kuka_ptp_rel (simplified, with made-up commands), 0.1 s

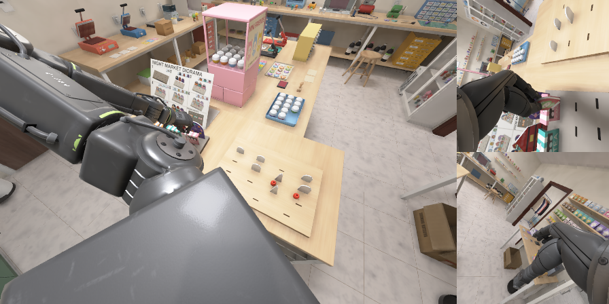R joints 12 103 15 123 78 -57 44, 479 -350 1312, 38 0 -92, 92 0 38, 81, tips 13 -10 103, 18 89 104, 3 90 105, -11 90 102, -24 88 86. L joints 49 133 -103 123 4 0 59, 195 559 991, 2 31 -95, -99 14 2, 0, tips 13 -29 104, 21 -41 105, 5 -43 105, -8 -34 50, -18 -34 45. Torso joints 812. Base. Head 57 54. Camera 91 62 1473, 32 50 -80, 84 -55 0

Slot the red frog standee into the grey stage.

L: PTP_REL {A1 2.03, A2 0.10, A3 -1.47, A4 0.21, A5 1.48, A6 -4.88, A7 2.53}
L: GRIP(0.0)
